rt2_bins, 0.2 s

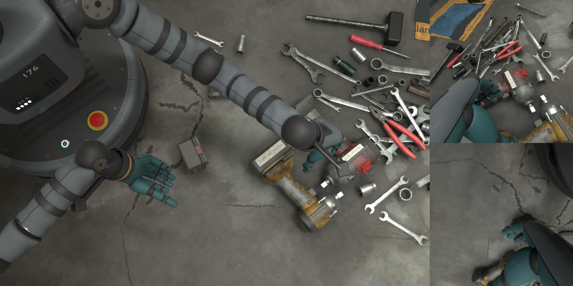R 397 75 200, 83 38 -40, -44 2 -90, 96, tips 15 -12 123, 21 106 124, 4 106 125, -13 107 121, -28 105 102. L 539 409 175, 28 -22 -93, 1 -97 23, 72, tips 15 -3 124, 21 -91 125, 4 -90 125, -12 -91 122, -28 -92 108. Camera 512 130 1114, -16 11 -98, 60 80 -1

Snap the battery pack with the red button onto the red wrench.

0 120 132 127 137 154 127 0 128 128 128 128 128 128 128 128 128 128 128 128 128 128 128 121 140 129 128 124 130 63 128 128 128 128 128 128 128 128 128 128 128 128 128 128 128
